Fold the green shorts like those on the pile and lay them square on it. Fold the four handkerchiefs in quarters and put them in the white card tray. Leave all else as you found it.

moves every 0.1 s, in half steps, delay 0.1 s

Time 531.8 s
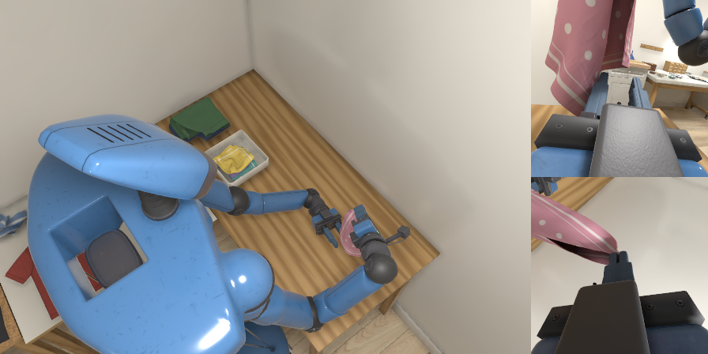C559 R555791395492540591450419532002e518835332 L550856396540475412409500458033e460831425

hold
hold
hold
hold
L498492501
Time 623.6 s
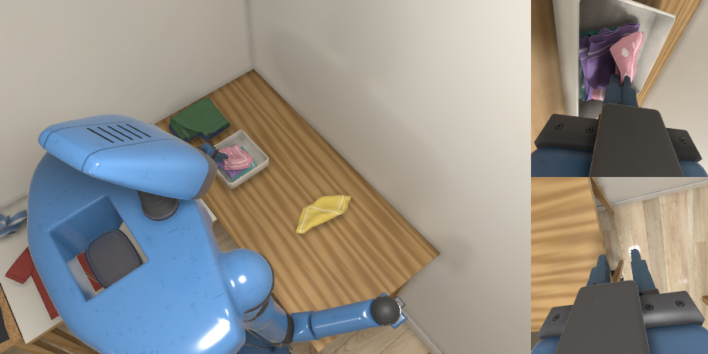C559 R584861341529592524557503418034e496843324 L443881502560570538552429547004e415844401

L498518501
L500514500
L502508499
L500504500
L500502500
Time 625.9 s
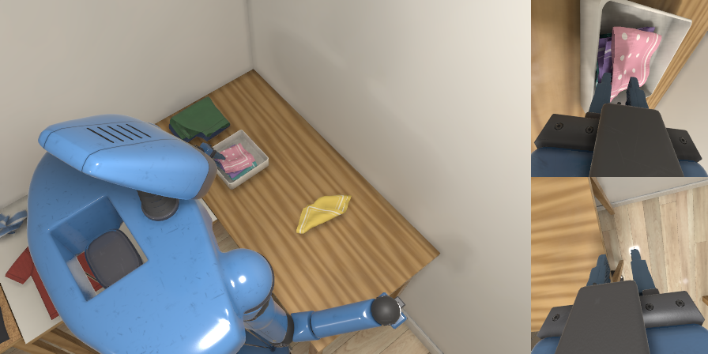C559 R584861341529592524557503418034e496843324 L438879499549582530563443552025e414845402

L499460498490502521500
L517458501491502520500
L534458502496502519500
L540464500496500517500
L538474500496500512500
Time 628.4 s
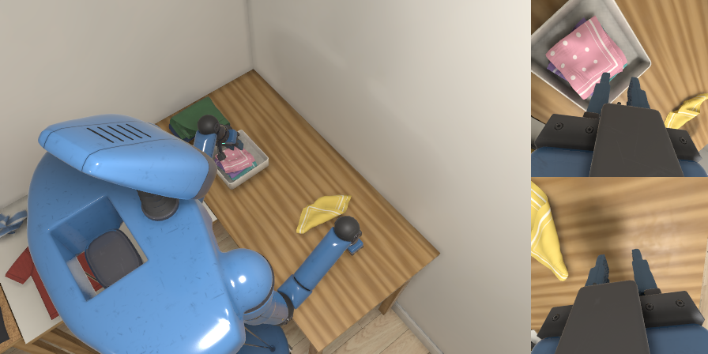C559 R554868403514598515557505418037e495842340 L458862503534591524592473472028e417844421

R457518577498500508500 L519494504513532506500
R458518579498500508500 L518496503513534506500
R458518579499498506500 L518496503513534506500
R455518578499498506500 L519496504511532507500
R455518578497500507500 L519496504511532507500
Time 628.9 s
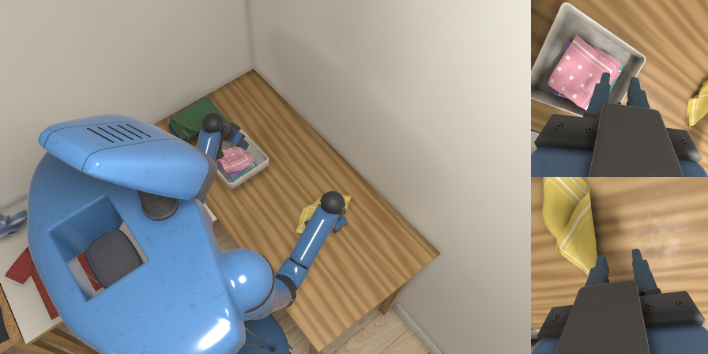C559 R543873422508599513557506418037e496839350 L463861504536590524581483444028e418844422

R458516579497500507500 L518496505513532506500
R457518577497500507500 L518496505513532506500
R455518578497500507500 L518496503511534507500
R457516575499498506500 L518496503511532507500
R468512561500498504500 L514496503510526505500
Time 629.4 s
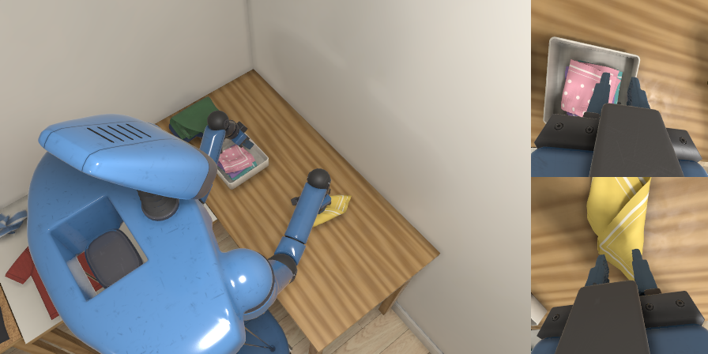C559 R531878445502600509557506418037e498832365 L468860505537590523559496420028e420843425

R477508543500500504500 L508498502507518503500
R488504522 L504498500503510501500
hold
hold
hold
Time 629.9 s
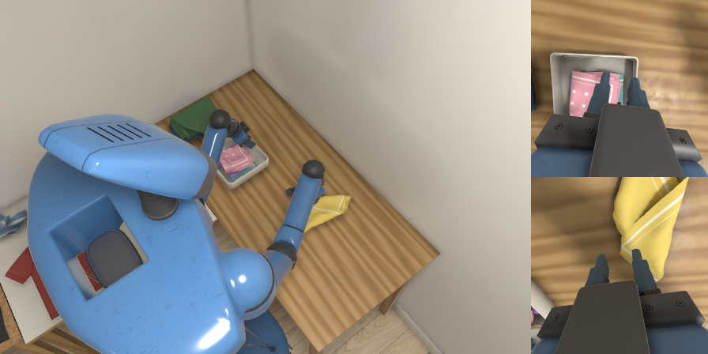C559 R527880453500600509557507418037e498827373 L470860506538590522549500413028e421843427

R499508498500500500485
R497518499497498499500
R496530498497496499500
R496536498497496499500
R495540496496496500500
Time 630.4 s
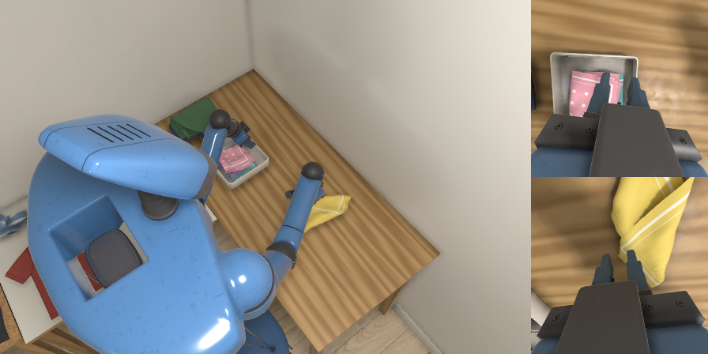C559 R526885452500600507559506419022e498827373 L470860506538590522550500413028e421843427

R495538496496496500500
R495532496497498499500
R496524498499498498500
R499516498499498498500
R500510500
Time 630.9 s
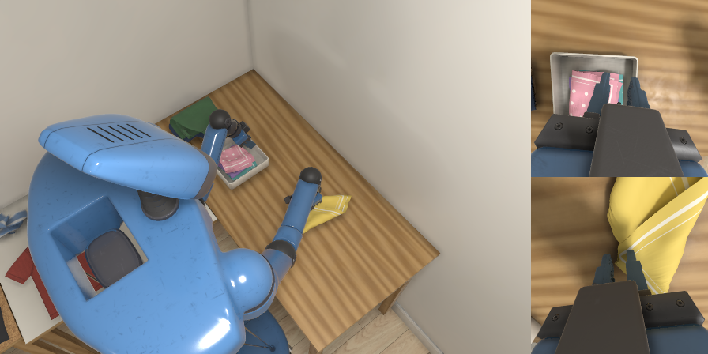C559 R525894451500600504561503421022e497827374 L470860506538590522550500413028e421843427

hold
hold
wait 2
R500500500498500501478
hold
R502498499
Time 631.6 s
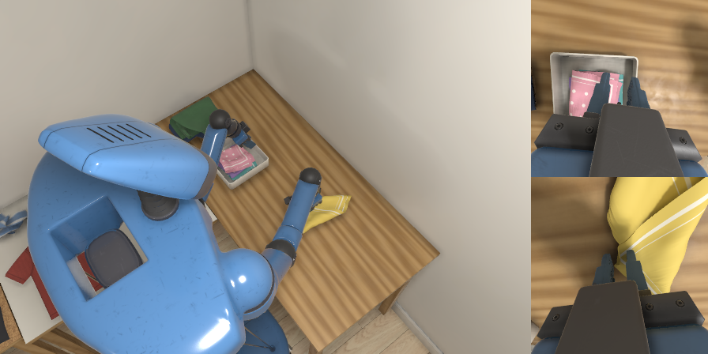C559 R525895452500600503561503421022e497826375 L470860506538590522550500413028e421843427

R501500497
hold
hold
hold
R501500497
R502498496
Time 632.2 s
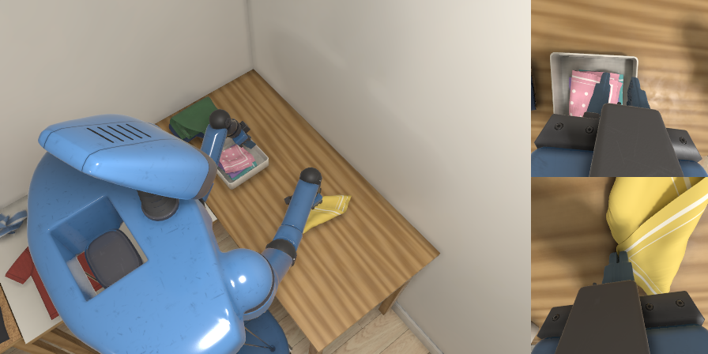C559 R525895451500600503561503421002e497826375 L470860506538590522550500413028e421843427

R504498495
hold
R501500497
hold
hold
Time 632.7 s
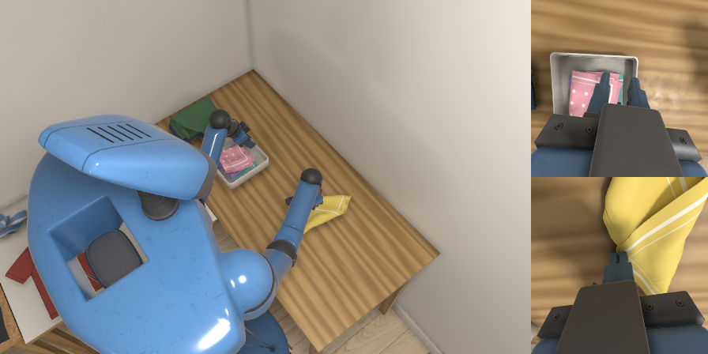C559 R525895450500600503561503421002e498827374 L470860506538590522550500413028e421843427

hold
R502490499502498499500 L502498499503504501500
R503478498503494498500 L503498498504510500500
R504466495505492497500 L503498498506516501500
R506456494507492496500 L503498498507522500500
R508452495508490495500 L504498495509524499500
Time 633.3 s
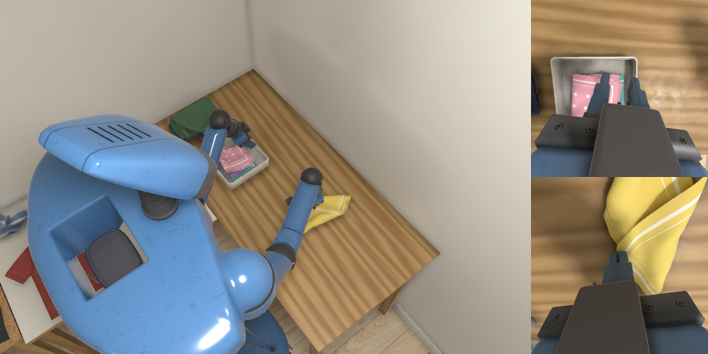C559 R526891450501600506564504423002e497828372 L471859506539589522543503410028e421843427

R512452492508486495500 L506498494509524499500
R519446493511480491500 L510494494509528499500
R525442491512474485500 L512494492510530496500
R527442490514472484500 L512494490510528496500
R525442491512472485500 L513494487510528496500
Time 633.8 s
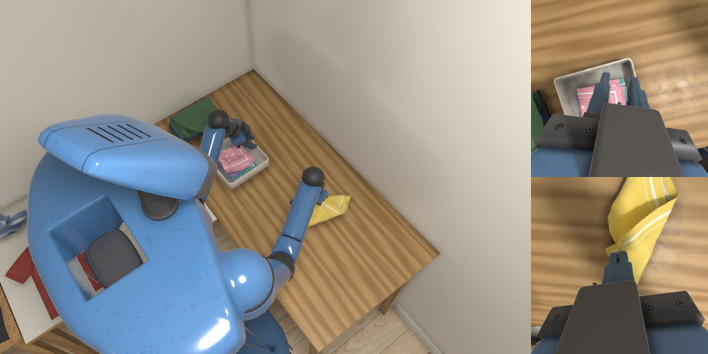C559 R531876448508598517576505435002e496832366 L473858504546587518519511402028e420843426

R525440491512472485500 L514494489510530496500
R527442490514472484500 L514494489510530496500
R527444487510472482500 L518494484507526493500
R530446483509474480500 L520494480504524488500
R530448481508474479500 L521492477501524487500
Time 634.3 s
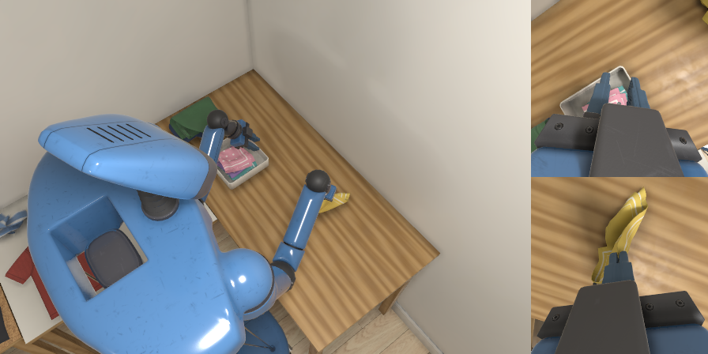C559 R539858445517593532592497461002e496836359 L478857500555582511490520402028e420843426

R530448481507474477500 L521492477501522487500
R530450481505474478500 L523492476500522486500
R529450482505474478500 L523492476500522486500
R529448482507474477500 L523492476500522486500
R529448482507474477500 L523494476500522486500
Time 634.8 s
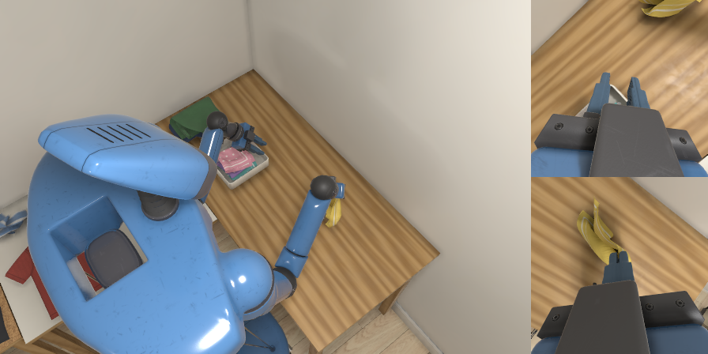C559 R547844439527586544596478485002e498837355 L484855493567574499472523407028e420843425

R530448481507476477500 L522492474500522486500
R529450482507476477500 L522492474500522486500
R525452477506476475500 L527492468495520484500
R522454472506476475500 L534490464488516484500
R521454470503478475500 L535490461483516485500
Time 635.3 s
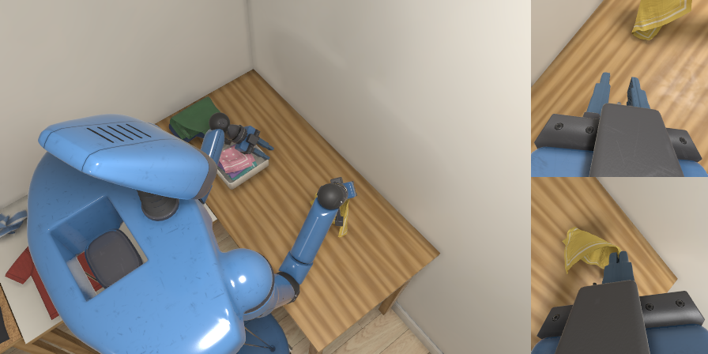C559 R554831434533577555591459504002e499837352 L490853486574565484458527413028e420843426

R523452469503478475500 L535492461483516485500
R521454470504478473500 L533492462483516485500
R521454470504478473500 L533490462485516484500
R521454470504478473500 L533490462485516484500
R518454469504478473500 L535490461483516485500
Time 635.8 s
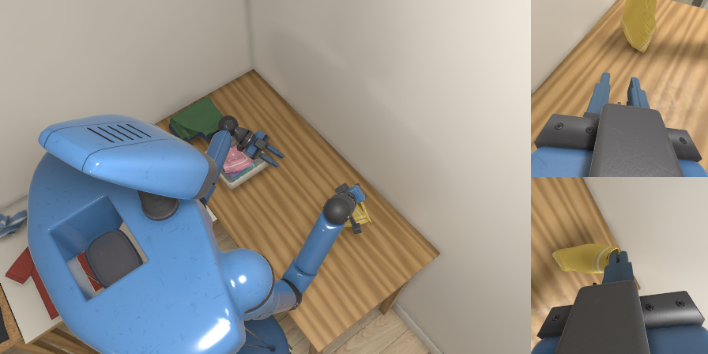C559 R560818425537566565575437520002e501838348 L500851476579549463449520417028e422843427

R518456469504478473500 L535490461483514485500
R517456468504480473500 L537488458483514485500
R510456463503482472500 L544486450479516485500
R505460459505482471500 L549486443474516486500
R505460459506482472500 L551486442471514485500
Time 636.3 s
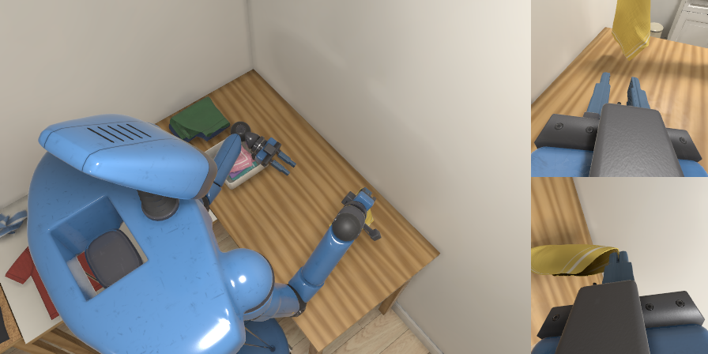C559 R565806416539553575551419530002e504839343 L511848464578529445439514422028e425842428

R505460459506484472500 L551484442471514485500
R502462458505484471500 L552484441471516485500
R501464461503484472500 L549486443473514487500
R501468468505486478500 L539488456479510490500
R502476477504490483500 L527492468486508492500
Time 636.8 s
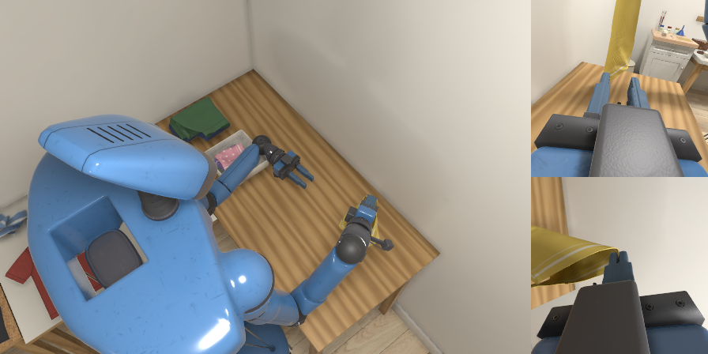C559 R566795405538538584522408532002e505840336 L525844447571501429429503429028e431841429

R500488488 L513496483492504495500
L502498496
L498498501500500500500
hold
hold
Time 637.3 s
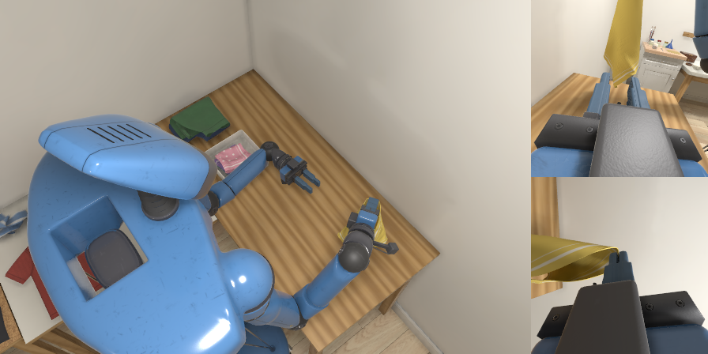C559 R566792402537534586514406532002e506840335 L529843443568494427427501432028e433841429

R502500499 L500500500
hold
hold
hold
hold
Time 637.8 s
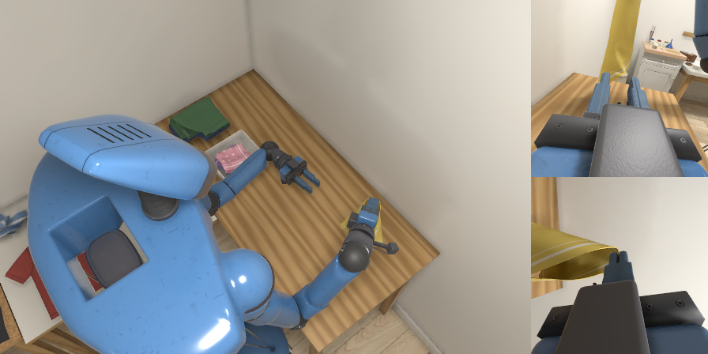C559 R566792401537534586514406531002e506840335 L529843443568494427427501432028e433841429

hold
hold
hold
hold
hold
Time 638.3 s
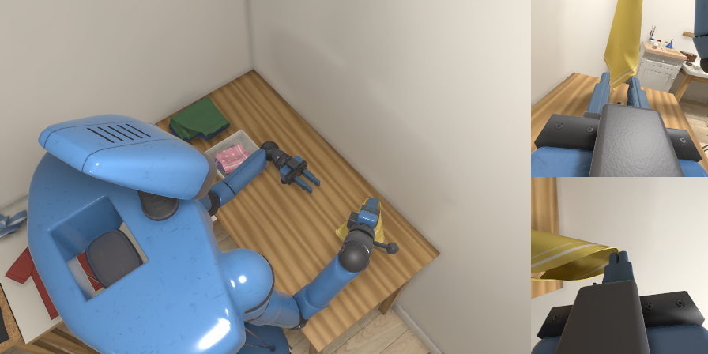C559 R566792402537534586514406531002e506840335 L529843443568494427427501432028e433841429

hold
hold
hold
hold
hold
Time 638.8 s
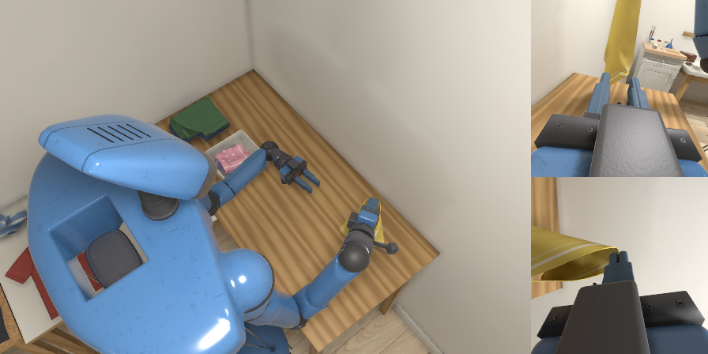C559 R566792402537534586514406532002e506840335 L529843443568494427427501432028e433841429

hold
hold
hold
hold
hold
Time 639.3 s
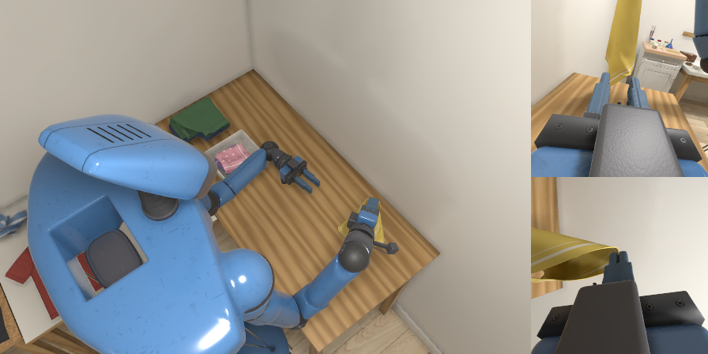C559 R566792402537534586514406532002e506840335 L529843443568494427427501432028e433841429

hold
hold
hold
hold
hold
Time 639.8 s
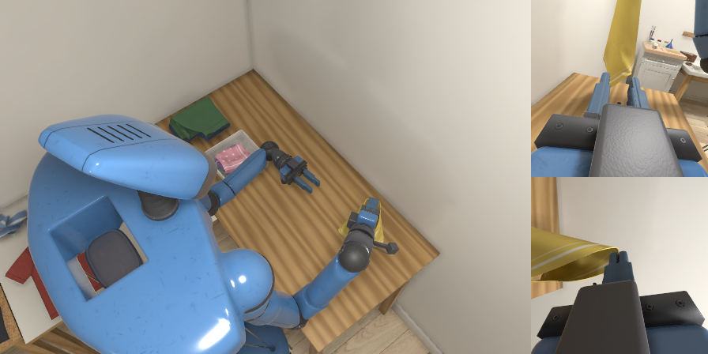C559 R566792402537534586514406532002e506840335 L529843443568494427427501432028e433841429

hold
hold
hold
hold
hold
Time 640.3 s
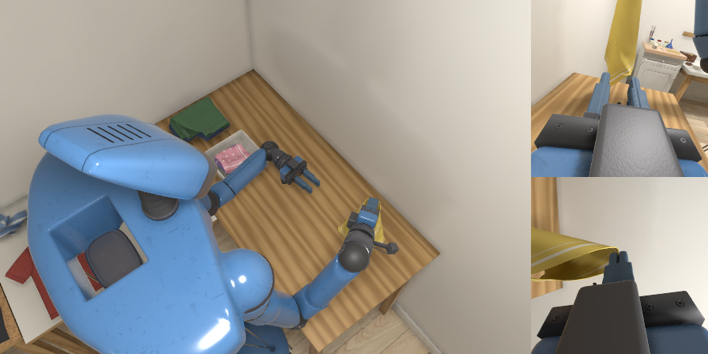C559 R566792402537534586514406532002e506840335 L529843443568494427427501432028e433841429

hold
hold
hold
hold
hold
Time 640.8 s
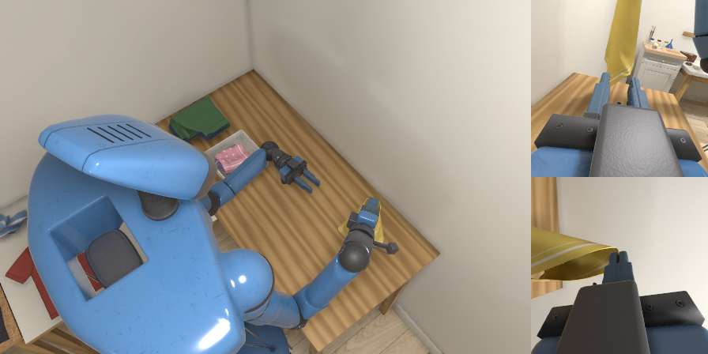C559 R566792402537534586514406532002e506840335 L529843443568494427427501432028e433841429

hold
hold
hold
hold
hold
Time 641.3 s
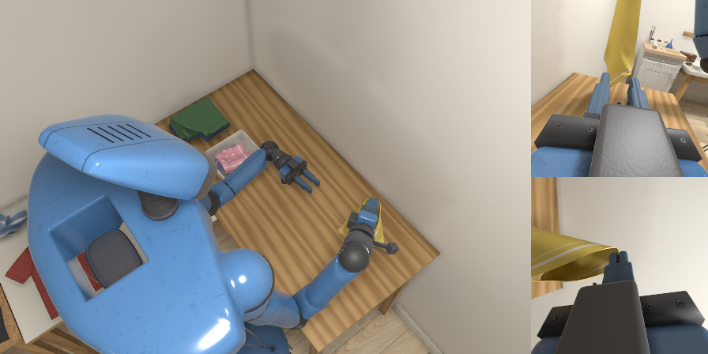C559 R566792402537534586514406531002e506840335 L529843443568494427427501432028e433841429

hold
hold
hold
hold
hold
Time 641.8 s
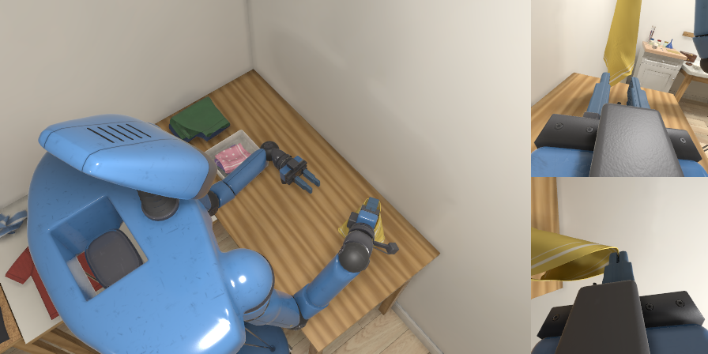C559 R566792402537534586514406532002e506840335 L529843443568494427427501432028e433841429

hold
hold
hold
hold
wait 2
R503500501501504502500 L501502497
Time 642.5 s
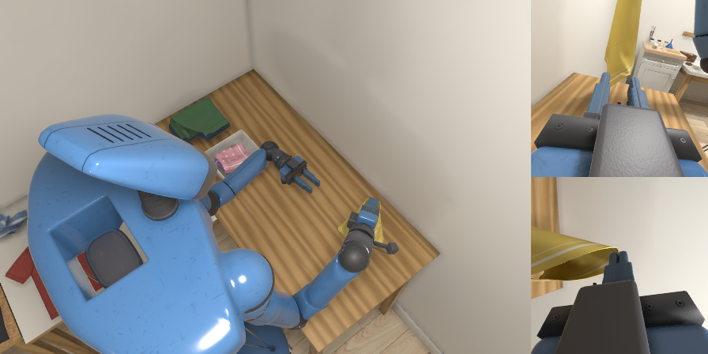C559 R566792402537534586514406532002e506840335 L529843443568494427427501432028e433841429

R507500500502512506500 L502504492499498498500
R509500499503518512500 L503508486499494498500
R512502500505522516500 L503510482499494498500
R513502499505526516500 L503510479497494499500
R513502499505526516500 L504510481497494499500
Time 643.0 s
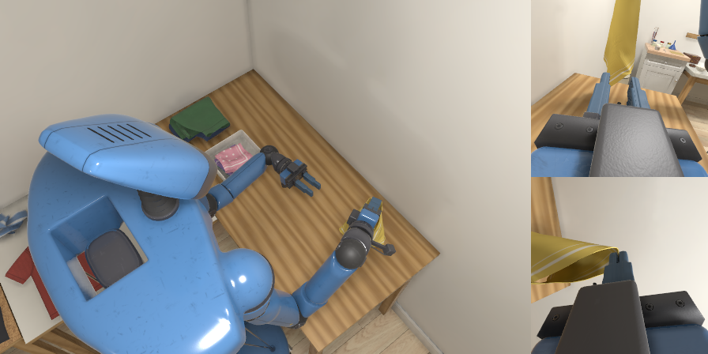C559 R568792402545536582526407527002e505840336 L530844440570493429429501430028e431842426

R513502499504526517500 L503512482499494498500
R513504499504526517500 L503510482499492498500
R513504499504526517500 L504510481499492498500
R513504499504526517500 L505510482499494498500
R513502499505526516500 L504510481499494498500
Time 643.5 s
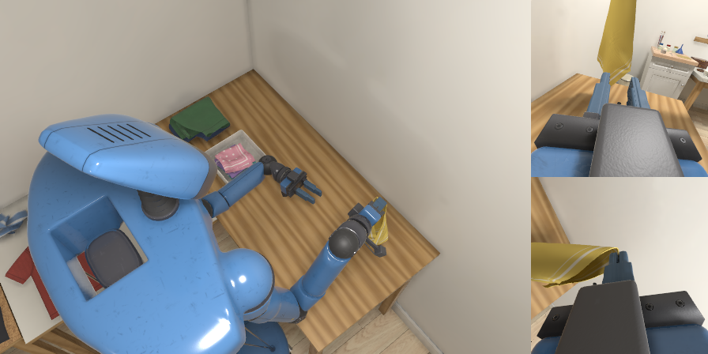C559 R572793401558541570545412514002e505839340 L531847435575491434434501425028e427843421

R513502499505526516500 L504510481499494498500
R512504497505526516500 L504510481499494498500
R512504497507526515500 L504510481499492498500
R512502497508526512500 L506508480498492497500
R512502497511528510500 L509508477498492497500
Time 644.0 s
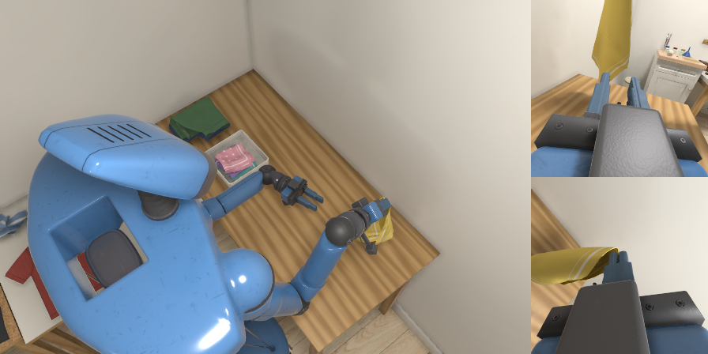C559 R576794401568547557559420496002e507837345 L532850429578489439439501421028e424844417

R512502497511528507500 L511508476499492498500
R514502496511528507500 L509508477499492498500
R512502497511528507500 L509508477499490498500
R512502497511528507500 L509508477499490498500
R511502495511528507500 L509508477498492497500
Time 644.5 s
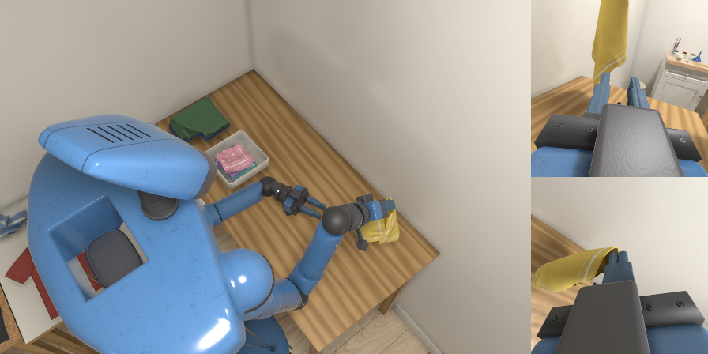C559 R580795400577548542561426471002e506837349 L535853423583486446446501416028e420845414

R511502495511528507500 L508510476498492497500
R512502497510528508500 L509508477499492498500
R512504497511528510500 L509508477499492498500
R511502495513528509500 L509508477499492498500
R510504496511526507500 L508508479499492498500
